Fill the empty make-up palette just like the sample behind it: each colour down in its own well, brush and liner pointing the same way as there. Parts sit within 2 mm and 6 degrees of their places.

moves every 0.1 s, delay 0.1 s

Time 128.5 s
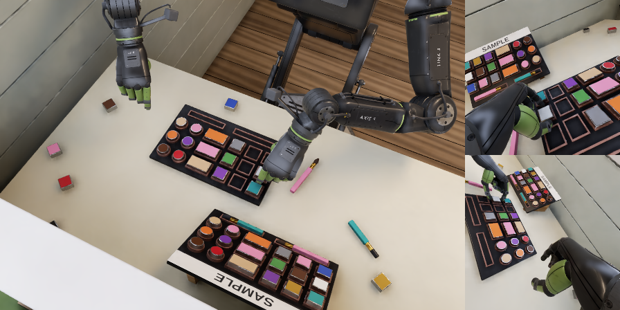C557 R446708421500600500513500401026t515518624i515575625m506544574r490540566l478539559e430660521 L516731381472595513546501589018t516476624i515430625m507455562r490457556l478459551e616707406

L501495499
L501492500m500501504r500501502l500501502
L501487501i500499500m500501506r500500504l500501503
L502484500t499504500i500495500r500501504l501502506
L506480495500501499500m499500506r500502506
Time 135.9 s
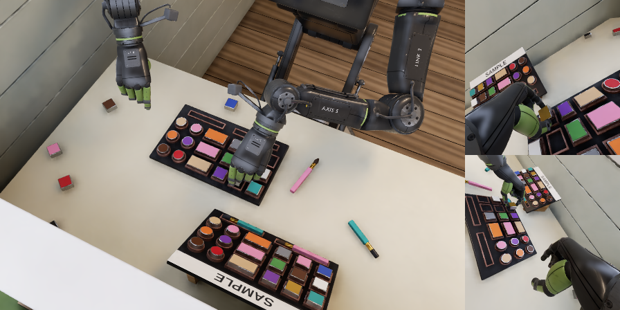C557 R446708421500600500513500401026t515518624i515575625m506544574r490540566l478539559e430659521 L499727377480598494545515588014t515474624i515434625m506455562r490458556l478458551e595704404

L502507500
L504503501
L506500502500500499500
L504500501502500495500
L501501500503500490500
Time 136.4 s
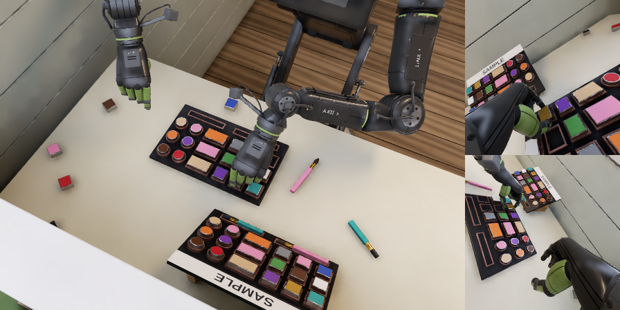C557 R446708421500600500513500401026t515518624i515575625m506544574r490540566l478539559e430659521 L500730377481598494546514588014t515474624i515434625m506455562r490458556l478458551e596705405

L498502500503500486500
L497502500503500485500t500492498i502508498
L498501500502500490500t500498499i501503499
L500500500t500501500i500499500
Lt500503500i499497500
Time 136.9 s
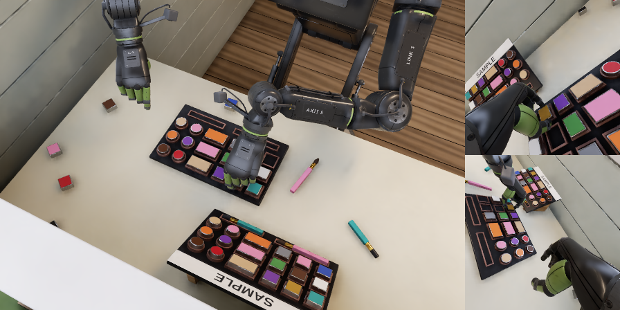C557 R446709421500600500513500401026t515518624i515575625m506544574r490540566l478539559e430659521 L500731377502600499547500588015t515473624i515432625m506455562r490458556l478458551e586700403

Lt500504500i499496500
hold
Lt500504500
hold
L500498501t500504501
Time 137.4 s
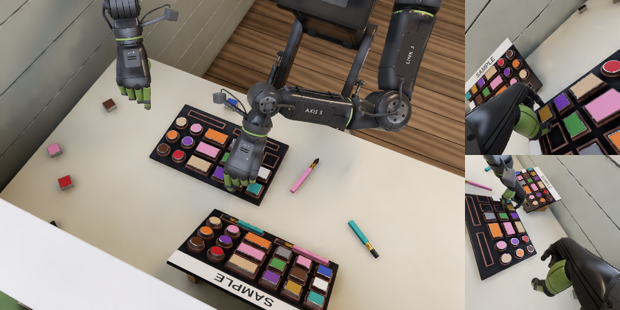C557 R446708421500600500513500401026t515518624i515575625m506544574r490540566l478539559e430659521 L500731377502600499547500588019t515476624i514428625m506455562r490458556l478458551e586700403

L500497500t500504501
L501495500t500504501
L501492500t500504500
L501487500t500501500m500501503r500501502l500501501
L503484500t500494500i501504500m500501512r500502510l501503508
